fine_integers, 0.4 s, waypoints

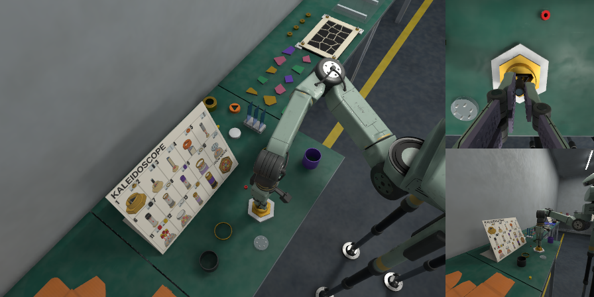R 521 234 72, 0 0 -100, 1 -100 0, 10. Base. Camera 346 628 1088, 34 -40 -85, -79 -61 -3
52094,23424,7152,31414,178,-6,977,0,0,0

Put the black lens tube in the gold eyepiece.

52115,23402,6080,31421,169,9,753,-12,-3,-1
